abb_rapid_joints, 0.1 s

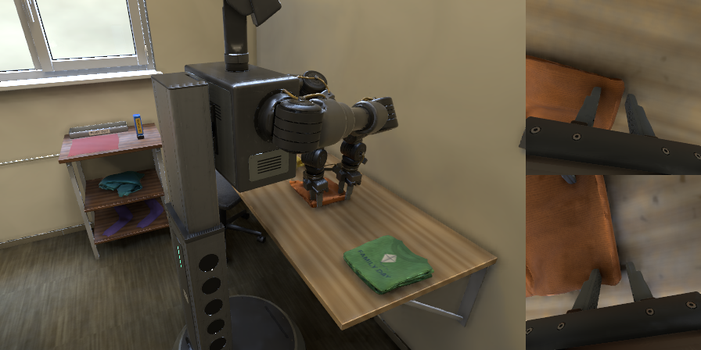R joints 83 -11 -120 100 -62 -23 26, 391 47 32, 18 8 -98, -10 -99 -10, 38. L joints 86 -8 -126 71 -61 6 -14, 523 32 31, 1 10 -99, -11 -99 -10, 38. Torso joints 739. Base. Camera -339 -836 723, 43 78 -45, 87 -49 -1
T_ROB_R: MoveAbsJ [82.9,-11.0,-120.4,100.2,-61.6,-23.3,26.2], vmax, fine, tool0;
T_ROB_R: g_MoveTo 38.3;
T_ROB_L: MoveAbsJ [86.4,-7.8,-126.0,71.0,-60.8,6.3,-14.4], vmax, fine, tool0;
T_ROB_L: g_MoveTo 37.9;
Set_torso [739.4];
Set_base [0.0,0.0,0.0];

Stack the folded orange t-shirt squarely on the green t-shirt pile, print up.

T_ROB_R: MoveAbsJ [81.8,-11.4,-121.1,98.8,-60.9,-23.8,25.2], vmax, fine, tool0;
T_ROB_L: MoveAbsJ [84.9,-7.7,-125.7,69.6,-60.9,5.4,-15.7], vmax, fine, tool0;
